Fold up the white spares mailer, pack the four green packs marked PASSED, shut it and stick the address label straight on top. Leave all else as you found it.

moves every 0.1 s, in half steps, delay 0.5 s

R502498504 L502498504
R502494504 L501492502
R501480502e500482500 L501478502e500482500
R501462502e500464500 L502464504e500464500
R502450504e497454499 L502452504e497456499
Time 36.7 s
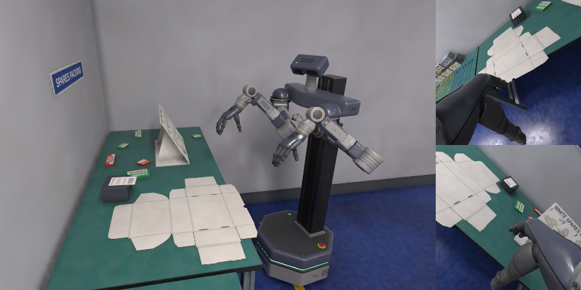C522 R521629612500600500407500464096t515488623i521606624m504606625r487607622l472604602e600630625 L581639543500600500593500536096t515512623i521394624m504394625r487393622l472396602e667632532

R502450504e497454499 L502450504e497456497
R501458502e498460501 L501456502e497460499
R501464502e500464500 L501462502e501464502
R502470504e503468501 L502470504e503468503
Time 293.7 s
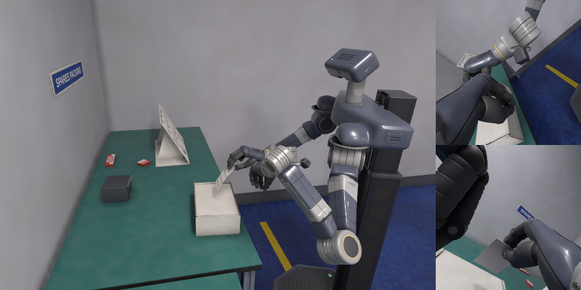C522 R519630506421561491439421492000t515543623i523554624m506553625r490543556l478542551e574651586 L545635478497598520515520403000t514457623i522448626m504449625r487449621l472447609e591645413

R478514499499500503500 L439518593e442488542
R478514499500500504500 L458522611
R479516498 L467524607
R488530499 L482524567
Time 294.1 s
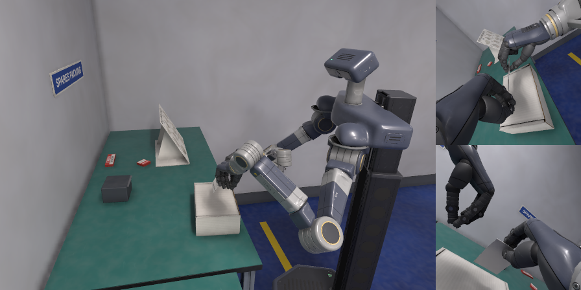C522 R515633506421560488441420491000t515543623i523554624m506553625r490543556l478542551e576652589 L515634477495599515539515409000t514457623i522448626m504449625r487449621l472447609e577634414

R500542500 L498524525
R510540502 L506524504m500501500
R516538502e517512508 L507522501
R519536503e515512509 L505522502
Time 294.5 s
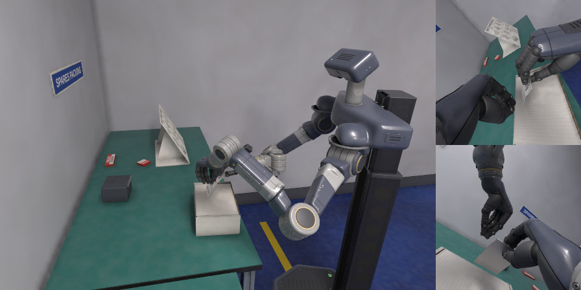C522 R509637505419558488443418491000t515543623i523554624m506553625r490543556l478542551e576653589 L499637493494599512547514413000t514457623i522448626m504449625r487449621l472447609e563630423

R518534505e519514507 L503524503
R518532505e519514507 L505524502
R517528503 L505520502
R511516504 L504512500
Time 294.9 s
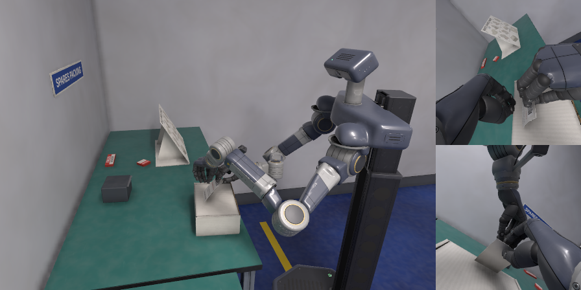C522 R508645505419558488443418491000t515543623i523554624m506553625r490543556l478542551e579656590 L496642502493599512547514413000t514457623i522448626m504449625r487449621l472447609e561632427

R505506502 L503504501
hold
hold
hold
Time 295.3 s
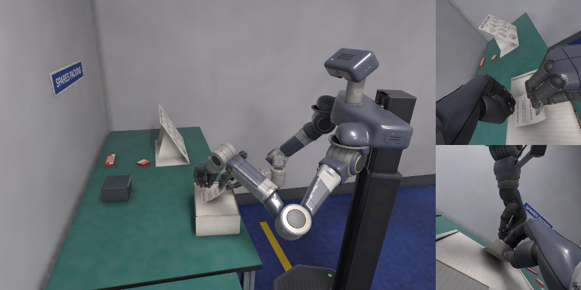C522 R512653505419557487443418491000t515543623i523554624m506553625r490543556l478542551e583658591 L497648502493599513547514413000t514457623i522448626m504449625r487449621l472447609e563636427

hold
R501496502
hold
hold
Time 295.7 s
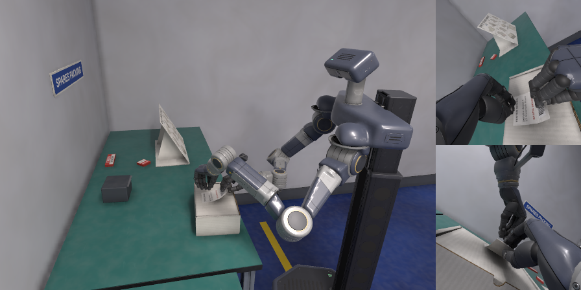C522 R513655506419557488443418491000t515543623i523554624m506553625r490543556l478542551e585660591 L497650502493599513547514413000t514457623i522448626m504449625r487449621l472447609e563637427

R503498503
hold
hold
L505516502
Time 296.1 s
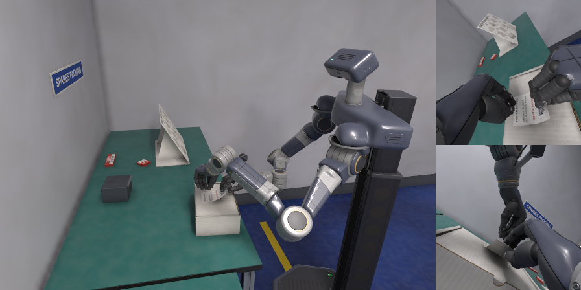C522 R513655506419558488443418491000t515543623i523554624m506553625r490543556l478542551e584659591 L497650502493599513547514413000t514457623i522448626m504449625r487449621l472447609e563637427

L510536502e514518498
L512544503
L512540501
L507532501
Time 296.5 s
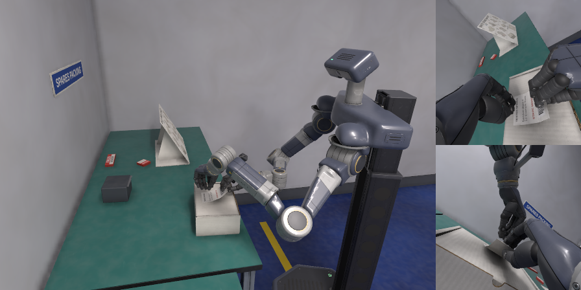C522 R513655506419558488443418491000t515543623i523554624m506553625r490543556l478542551e585659592 L497650502493599513547514413000t514457623i522448626m504449625r487449621l472447609e563637427

L503522501
L503512501
Lt501491497i499506498m500502499
Lt503476490i498514494m500506497
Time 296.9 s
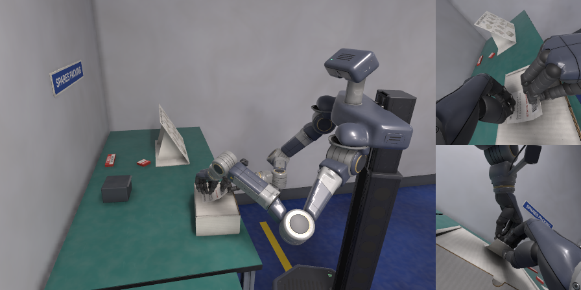C522 R513655506419558488443418491000t515543623i523554624m506553625r490543556l478542551e585660592 L498656502493599513547514413000t514457623i522448626m504449625r487449621l472447609e566640427

Lt506464479i498522489m501510494
Rt499506498i499495498m500495497 Lt507464479i498523488m501510494
Rt500502499i500498499m500498499
Rt500499500i500501500m500501500
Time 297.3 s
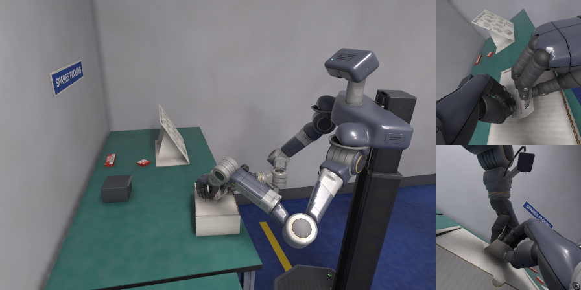C522 R513655506419558488443418491000t515542623i523554624m506553625r490543556l478542551e585659592 L499660502493599513547515413000t514457623i522448626m504449625r487449621l472447609e568643427

Rt500498500i500502500m500502500 Li498524488
Rt500497500i500504500m500504500
Rt500495500i500505500m500505500
Rt500485501i500513501m500513500r500498504l500498504 Lt505475485i498519491m499508496
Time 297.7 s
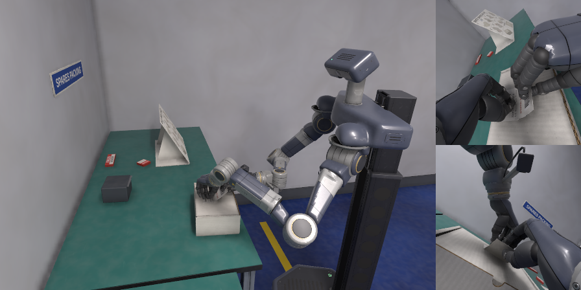C522 R513655506419557488443418491000t515543623i523554624m506553625r490543556l478542551e585660592 L499661502493599513547515413000t514452622i521448626m506449625r487449621l472447609e568643427

Rt500482500m500512500l500499503 Lt503483490i499515494m499506497
Rt500482500r500498507l501498506 Lt502491495i500510497m499503499
Rt500487500r500500504l501500503 Lt501500499i499504499m500501500
Rt500493500i501501500r500500503l500500503 Lt500506501i498498501m500499501
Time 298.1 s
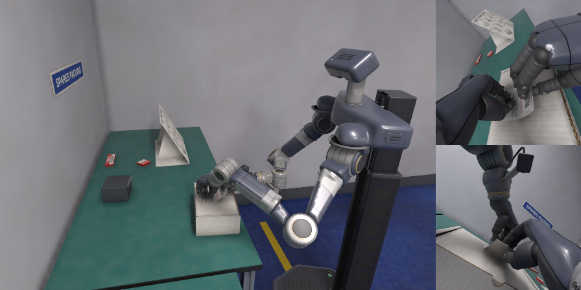C522 R513655506419557488443418491000t515540623i523556624m506555625r490543556l478542551e585660592 L499661502492599513547515413000t514451622i521448626m505449625r487449621l472447609e568643427

Rt500497500r500500502l500500502 Lt500505501
R503498501t499500500r500500502
Rt500502500r500500502 Lt500503500i500499500
Rt500503500r500500502l501500501
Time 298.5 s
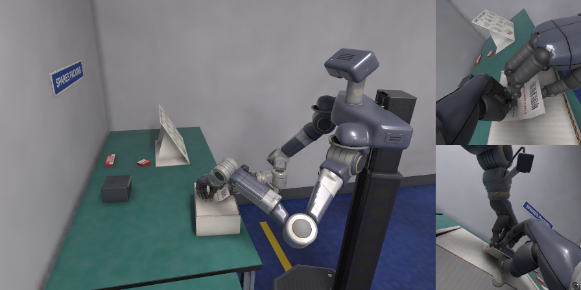C522 R513655506419558488443418491030t515523624i523568625m506568625r490541560l478540554e585660592 L499661502493599513547515413000t514450621i525452625m503449625r487449621l472447609e568643427

Rt500504500 Lm499499501
Rt500505500r500499501 Li501497501
Rt500505500
Rt500504500l500499501 Lt500502500
